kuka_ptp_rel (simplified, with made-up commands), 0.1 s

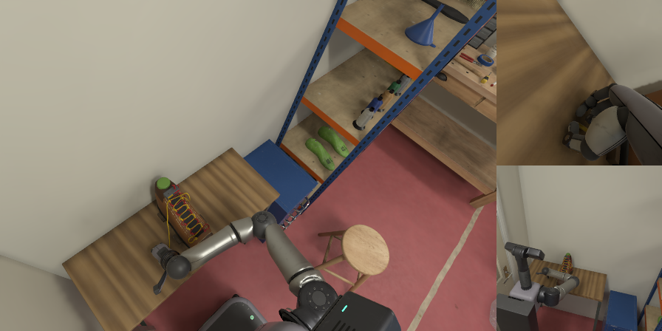R joints 70 23 88 100 32 77 -97, 502 51 1, 0 0 -100, 100 3 0, 4, tips 15 27 90, 15 51 92, 5 36 62, -8 34 55. Torso joints 783. Base. Camera 251 88 1043, 27 -46 -84, -68 -71 17

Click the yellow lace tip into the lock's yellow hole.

PTP_REL {A1 0.22, A2 0.44, A3 0.14, A4 0.39, A5 0.27, A6 0.05, A7 -0.20}
GRIP(4.2)
